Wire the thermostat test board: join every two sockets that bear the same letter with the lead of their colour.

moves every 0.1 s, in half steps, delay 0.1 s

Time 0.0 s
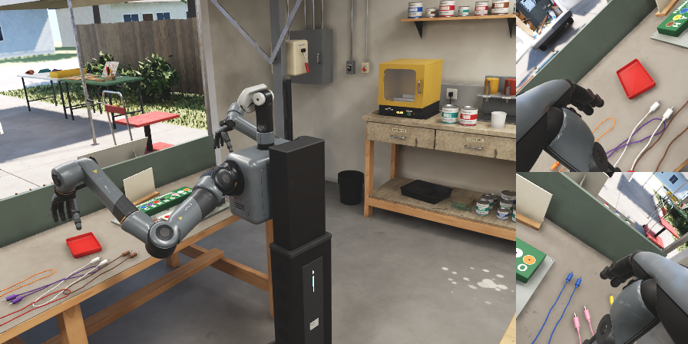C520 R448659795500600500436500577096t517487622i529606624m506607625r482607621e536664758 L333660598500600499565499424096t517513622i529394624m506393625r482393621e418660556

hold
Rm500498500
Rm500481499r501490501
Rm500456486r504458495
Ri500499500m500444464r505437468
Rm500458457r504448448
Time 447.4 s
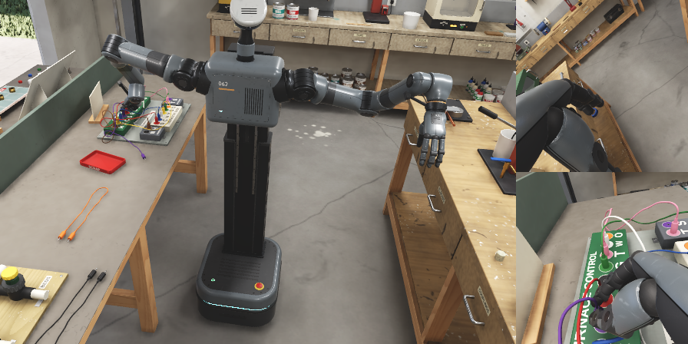C534 R341744734431571511532517593000t517536624i524556625m506543575r487540567e369638651 L643676543500600501513499599096t517513622i529394623m506393625r482393621e618676634

R499510502t501509497i500494497m500500499r500500499
R499514502t501515496i499489495m500500497r500500497
R500516500t501517495i499486494
R500518500m500500497r500500497
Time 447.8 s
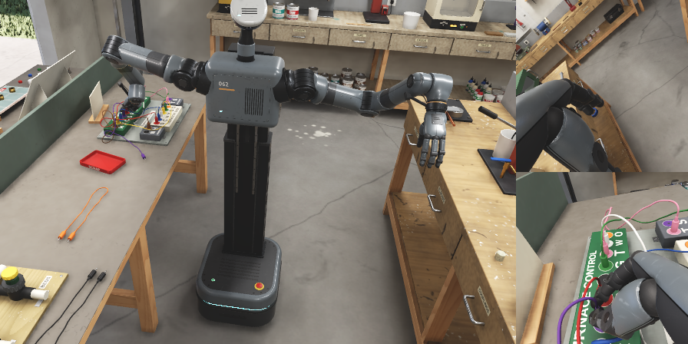C534 R341745734430571511532517593000t518537624i524554625m506544573r487541565e369639651 L644676543500600501513499599096t517513622i529394623m506393625r482393621e618676634

R500522500m500500497r500500497
R499524502m500500497r500500497
R499524502m500500497r500500497
R502528501
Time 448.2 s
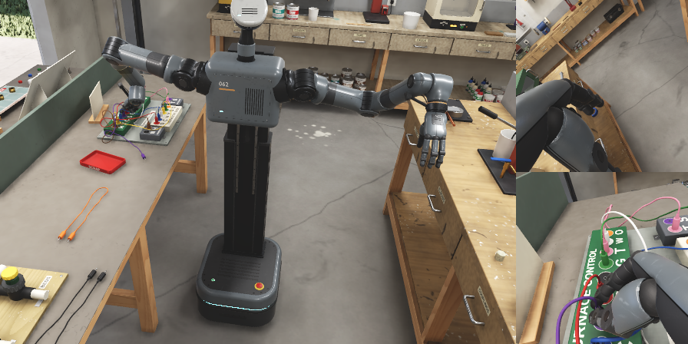C534 R341746734430570511532517593000t518537624i524553625m506544570r487541561e369641652 L644677543500600501513499599096t517513622i529394623m506393625r482393621e618676634

R500532500m500500497r500500497
R499538502
R499542502m500500497r500501498
R500546500
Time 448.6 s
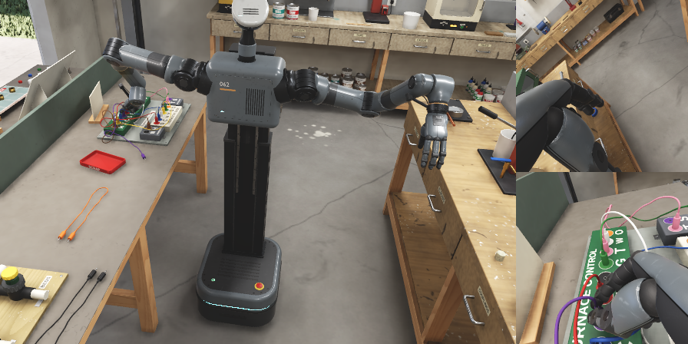C534 R341747734429569511531517594000t519536624i524553624m506544566r487541558e369642652 L645677542500600501513499599096t517513622i529394623m506393625r482393621e618676634

R492508507498500499500
Ri499488495m500501498r500501499
hold
hold
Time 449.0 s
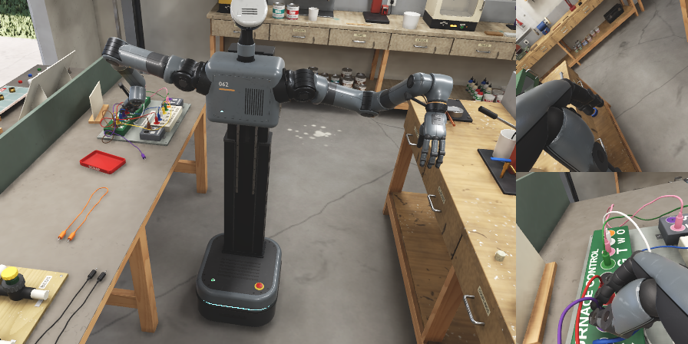C534 R340746734428569510531518593000t518537624i524550624m506544564r487542557e369641652 L643676543500600501513499599096t517513622i529394623m506393625r482393621e618676634

hold
hold
R498504503500500500500
hold
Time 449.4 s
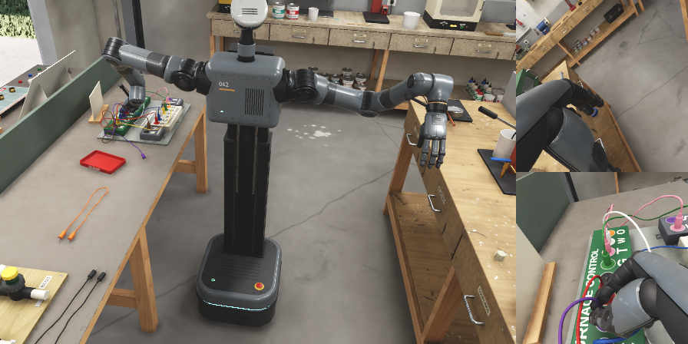C534 R340746734428569510531518593000t518537624i524551624m506545563r486542557e369641652 L644677543500600501513499599096t517513622i529394623m506393625r482393621e618676634

hold
hold
hold
R499502502500500500500
hold
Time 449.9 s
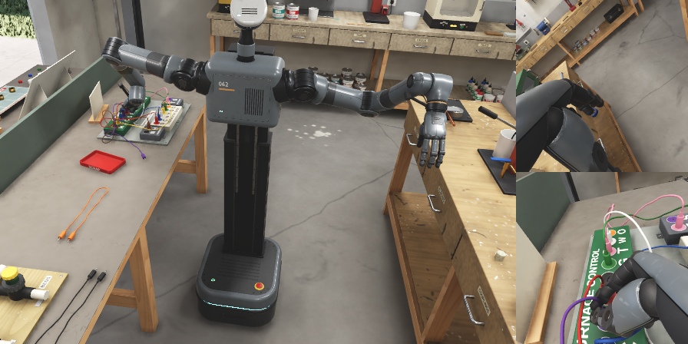C534 R340746734428569510530518594000t517538624i524550624m506545563r486542557e369641652 L644676543500600501513499599096t517513622i529394623m506393625r482393621e618676634

hold
hold
R500500500500500500500
hold
hold
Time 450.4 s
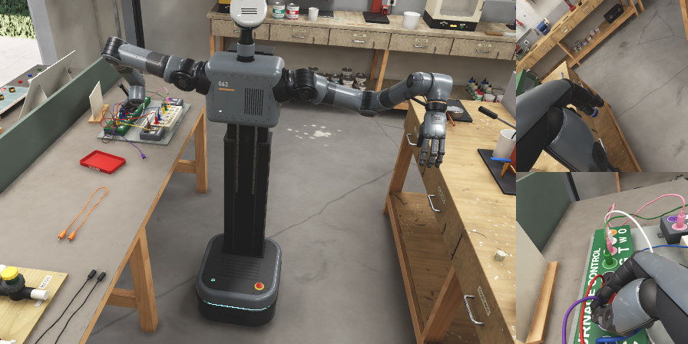C534 R339746733428568510530519594000t516541623i524550623m506545563r486542557e369641652 L643676543500600501513499599096t517513622i529394623m506393625r482393621e618676634

hold
R503502502
Rt502509497i499494497m500500501
Rt502500499i500502500m500499505r500499504
Rt501491500i501511501m500498508r500497507
Rt501488501i501514502m500500506r500499506
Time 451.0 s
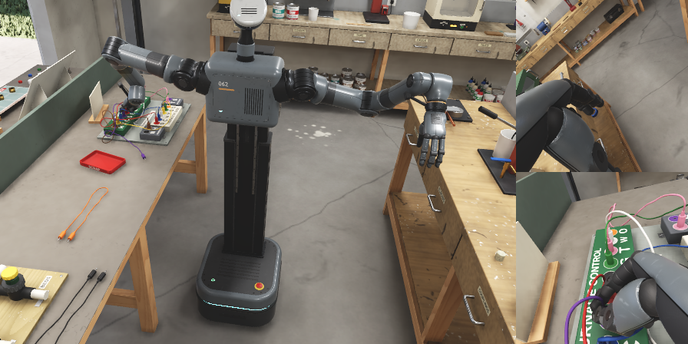C534 R339746733428568510530519594000t516541623i524550623m506544565r487542558e369641652 L643676543500600501513499599096t517513622i529394623m506393625r482393621e618676634

Rt500488501m500500506r500500506
Rm500501505r500500504
Rt500498500i500502500
hold
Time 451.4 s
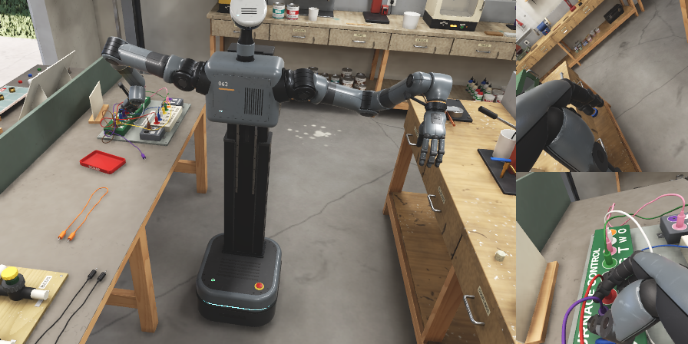C534 R339746734428568510530519594008t517528624i525563625m506543573r487541566e369641652 L643676543500600501513499599096t517513622i529394623m506393625r482393621e618676634

hold
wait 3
R510492500502502497500
R529480502
R542454494500504497500
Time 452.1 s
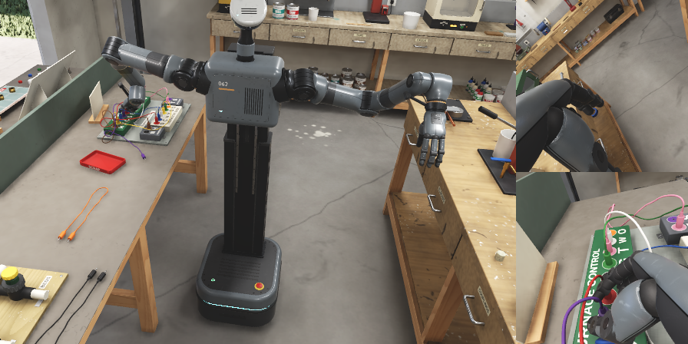C534 R340745734428569511531518594009t517529623i525564625m506544575r487540567e369640652 L643676543501600501513499599096t517513622i529394623m506393625r482393621e618676634

R547420477496510495500
R544420448491522486500
R544454411485536474500
R541484391483538460500
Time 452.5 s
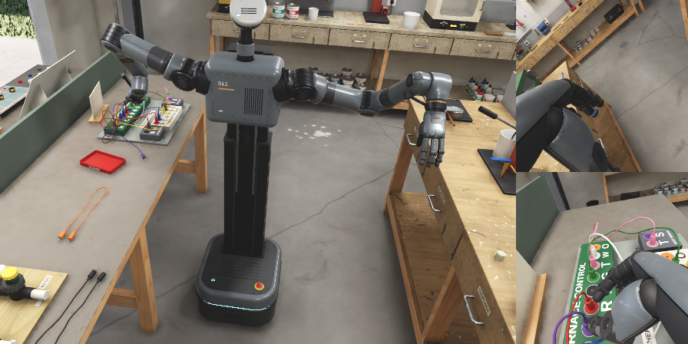C534 R349732729434573515540518590009t517529624i525564625m506544575r487540567e374624646 L643676543501600500513499599096t517513622i529394623m506393625r482393621e618676634

R533496392484532448500
R526500405485526444500
R523502420483526442500e508492473
R523502425476528445500e499502494
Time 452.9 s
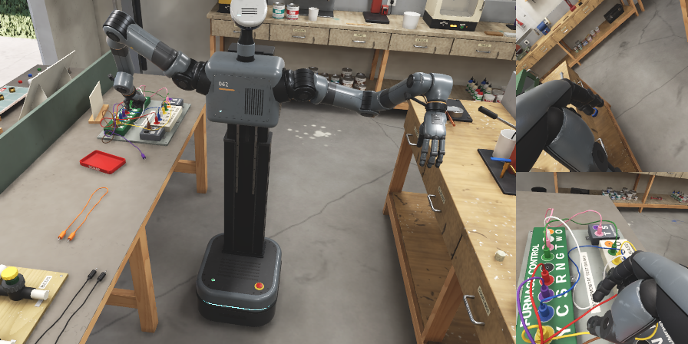C534 R359730708466592519565508576009t517529624i525564625m506544575r487540567e381612634 L643676543501600501513499599096t517513622i529394623m506393625r482393621e618676634

R527504420470532450500
R533514410465528457500
R538530399461522466500
R539540397457520468500
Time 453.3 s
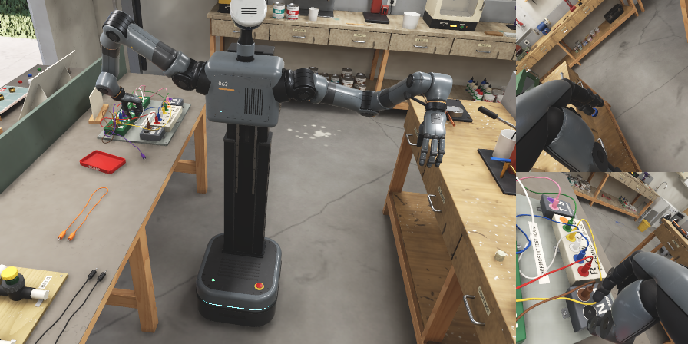C534 R366731690505600503580495560009t517529624i525564625m506544575r487540567e380613635 L643676543500600501513499599096t517513622i529394623m506393625r482393621e618676634

R539544404456520462500
R533544415457520458500
R528542426455520457500
R524546438460520460500
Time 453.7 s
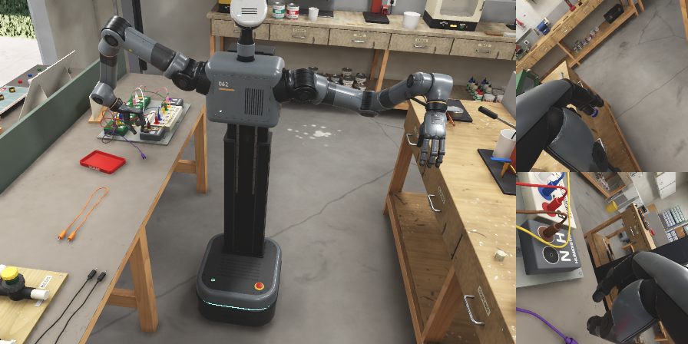C534 R376740669529591471586489550009t517529624i525564625m506544575r487540567e375621641 L644676543500600501513499599096t517513622i529394623m506393625r482393621e618676634

R520552450467518468500
R513554465477514480500
R508550486489508492500
R504536498
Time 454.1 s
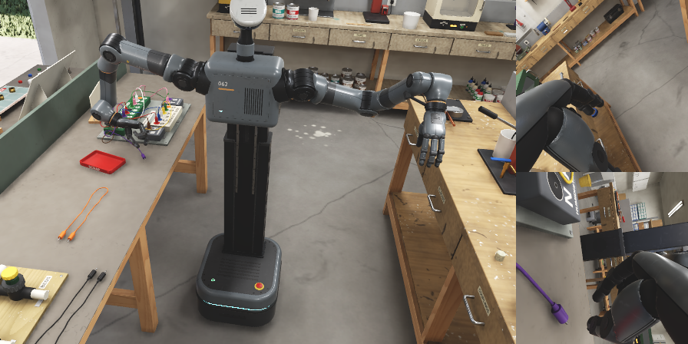C534 R380749657543572446588479543009t517529624i525564625m506544575r487540567e369638648 L643676543500600501513499599096t517513622i529394623m506393625r482393621e618676634

R500516500
hold
hold
hold
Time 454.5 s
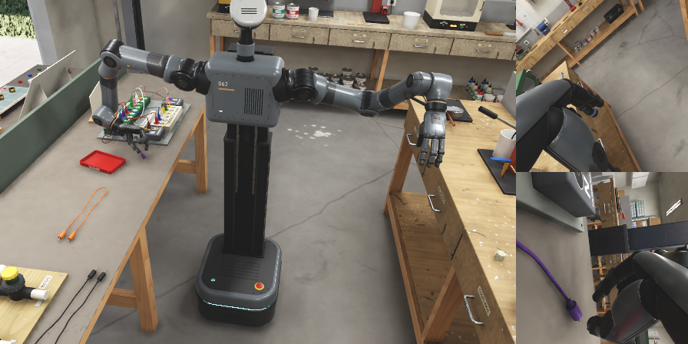C534 R381754657543571445588479542009t517529624i525564625m506544575r487540567e368643650 L643676543500600501513499599096t517513622i529394623m506393625r482393621e618676634

R502502501500502500500
R502506501500506500500
R503510502502510501500
R503510502502512501500
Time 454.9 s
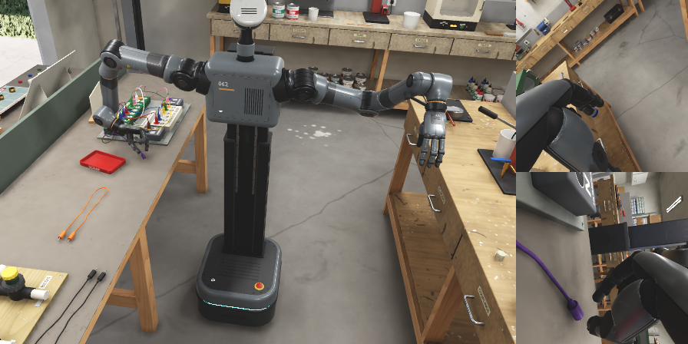C534 R381755657542571444590479539009t517529624i525564625m506544575r487540567e368643650 L643676543500600501513499599096t517513622i529394623m506393625r482393621e618676634

R504510501502512501500
R503510500502512501500
R503510500500508500500
R501512498
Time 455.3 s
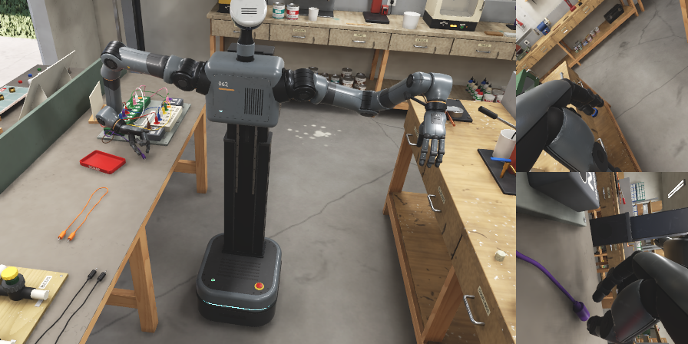C534 R381757657536572441593479531009t517529624i525564625m506544575r487540567e368645651 L643676543500600501513499599096t517513622i529394623m506393625r482393621e618676634

R500512500
R500512500
R500512500
R500512500
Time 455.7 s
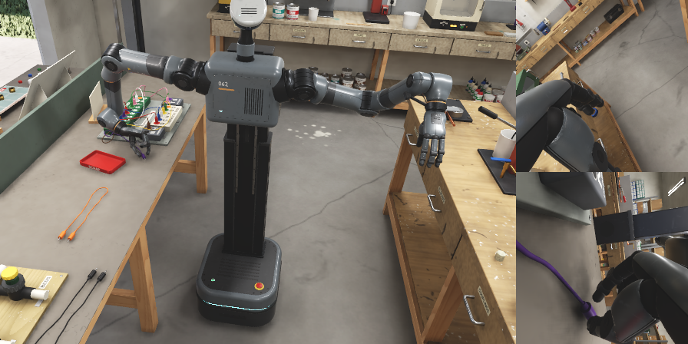C534 R381760657536572441593479531009t517529624i525564625m506544575r487540567e368647652 L643676543500600501513499599096t517513622i529394623m506393625r482393621e618676634

R500510500
R500510500
R500512500
R501498498
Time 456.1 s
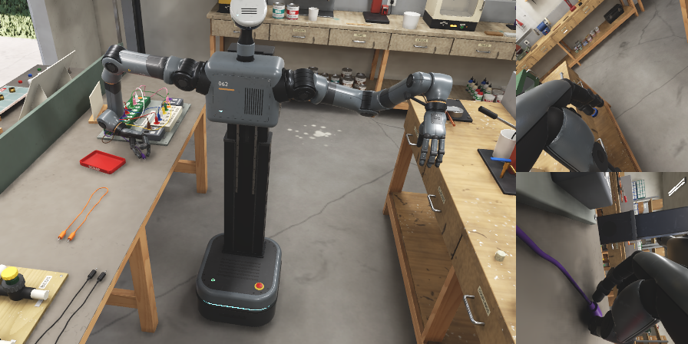C534 R381762657536572440593479531008t515529623i525564625m506544575r487540567e368649652 L643676543500600501513499599096t517513622i529394623m506393625r482393621e618676634

Rt503499501
hold
hold
Rt501499500
hold
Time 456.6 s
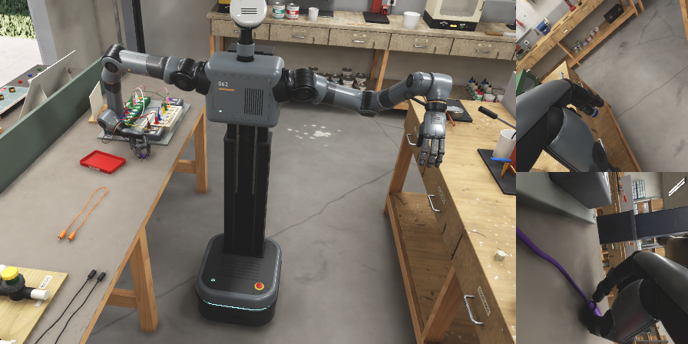C534 R381761657536572441593479531008t516529624i525564625m506544575r487540567e368649652 L643676543500600501513499599096t517513622i529394623m506393625r482393621e618676634

R500504500t501506500i500495500
R500510500t500505500
R500514500t501505500i500495500
R500514500t502506500i500494500
Rt502501500
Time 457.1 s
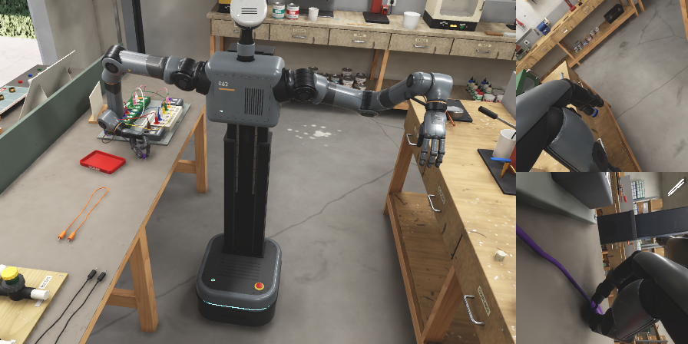C534 R382762657536572440593479531003t515532624i525560625m506544575r487540567e368650652 L644676543500600501513499599096t517513622i529394623m506393625r482393621e618676634

Rt502505498i500495498m500500499
Rt503512496i499490495m500500497r500500498
R497516498t504519493i499483492r500500497
R497502498t503518494m500500497
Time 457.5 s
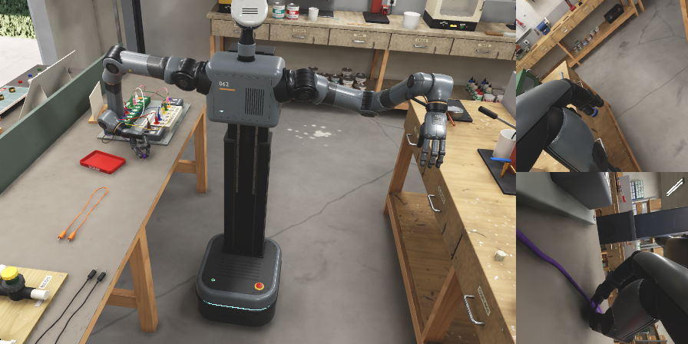C534 R382762657537572441593478530001t515534623i525559625m506544574r487540566e368650652 L644677543500600501513499599096t517513622i529394623m506393625r482393621e618676634

R497476498m500500497r500500497
R498446506508496509500m500500497r500500497
R502424524524488518500t504511497i499488496m500500497
R508426536535482526500t504507499i499493498m500500497r500500497
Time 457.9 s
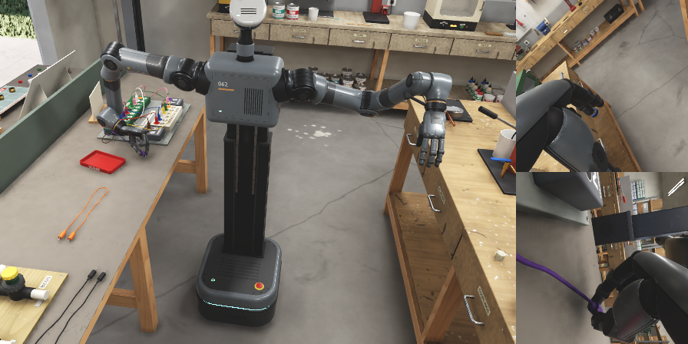C534 R381757657535574443593480531000t514535623i524558625m506544570r487540562e368643650 L643676543501600501513499599096t517513622i529394623m506393625r482393621e618676634

R509446542542478531500t504508498i499492497m500500497
R507462548546476532500t504509498m500500497r500501497
R503466552543474532500m500500497
R505462561539470534500t503511496i499490496m500500497r500501498
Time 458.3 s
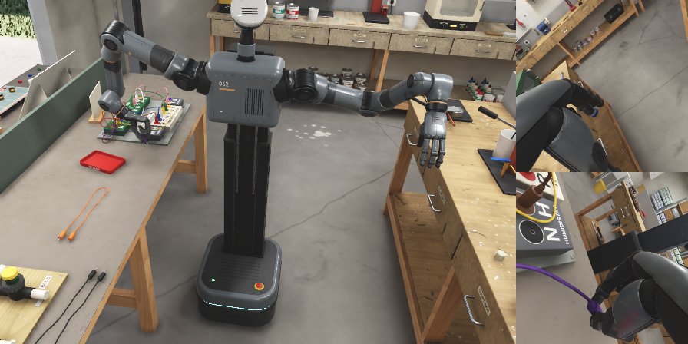C534 R382745667523593473591490541001t515534623i525559625m506544566r487540559e374622641 L644676543500600501513499599096t517513622i529394623m506393625r482393621e618676634

R507458570537466535500t503513496i499488496m500501498r500501499
R509454582533462537500t504514495i499486495r500501499
R511452588528458536500t504516495i499484494r500501499
R509450594525458536500t504518494i498483493r500501499
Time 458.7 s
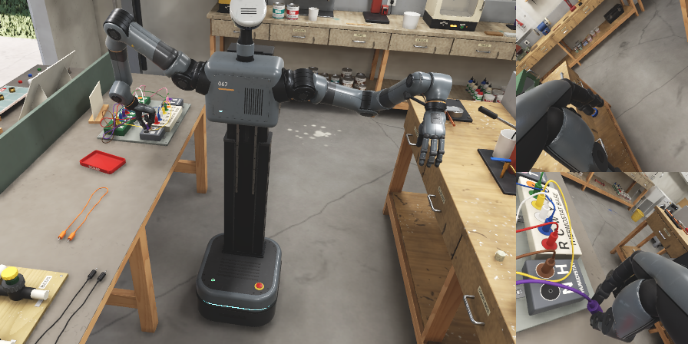C534 R383736683499600501579500561000t515535623i525558625m506545563r487542557e383609632 L643676543501600501513499599096t517513622i529394623m506393625r482393621e618676634

R508450600521456538500
R507452595515458536500
R508458586512464531500
R509466572509472524500e506494549
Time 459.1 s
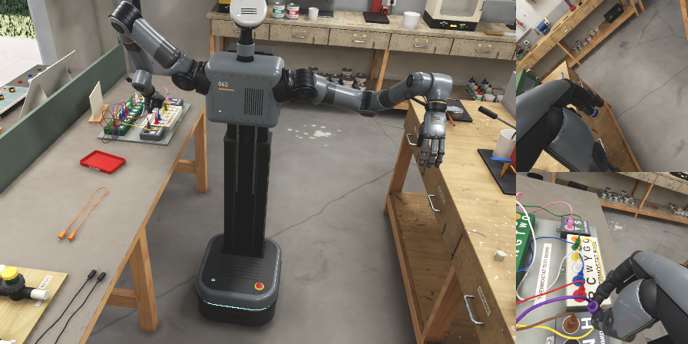C534 R383726703470595511555508583000t514536623i524558625m506545563r486543556e389603633 L643676543501600501513499599096t517513622i529394623m506393625r482393621e618676634

R509476554507478518500e491510528
R502484534504486511500e488512513
Rt506514495i499486494e492508504
R498498503t505509498i499491497
